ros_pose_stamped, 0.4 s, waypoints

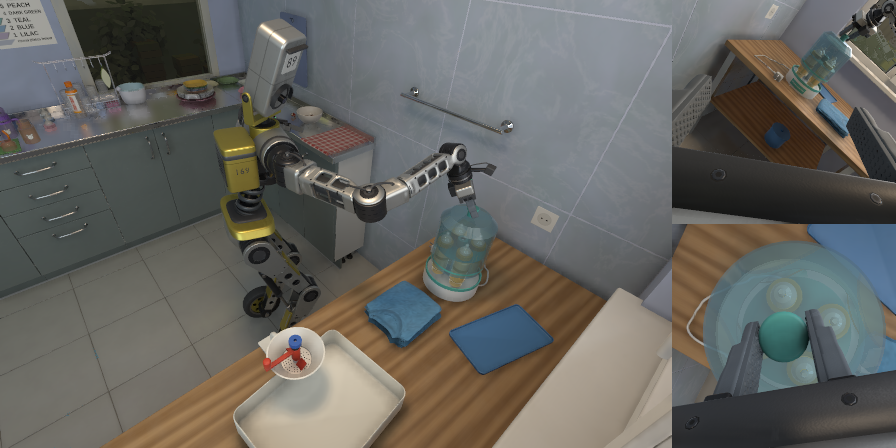R 546 -518 335, 41 -29 -87, -58 -81 0, 35. L 252 307 306, 62 -78 -7, -70 -60 40, 110. Base. Camera -244 -1154 988, 35 70 -62, 91 -42 3
right_pose: {position: {x: 0.5459, y: -0.5180, z: 0.3345}, orientation: {x: 0.920, y: -0.295, z: 0.247, w: 0.080}}
right_gripper: {position: 0.0347}
left_pose: {position: {x: 0.2517, y: 0.3066, z: 0.3056}, orientation: {x: 0.710, y: -0.175, z: 0.542, w: 0.414}}
left_gripper: {position: 0.1100}
base: {forward: 0.0000, left: 0.0000, turn_left: 0.000}

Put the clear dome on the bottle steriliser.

right_pose: {position: {x: 0.5456, y: -0.5181, z: 0.2846}, orientation: {x: 0.920, y: -0.294, z: 0.246, w: 0.080}}
right_gripper: {position: 0.0004}
left_pose: {position: {x: 0.2516, y: 0.3068, z: 0.3055}, orientation: {x: 0.710, y: -0.175, z: 0.542, w: 0.414}}
base: {forward: -0.0001, left: 0.0000, turn_left: 0.000}
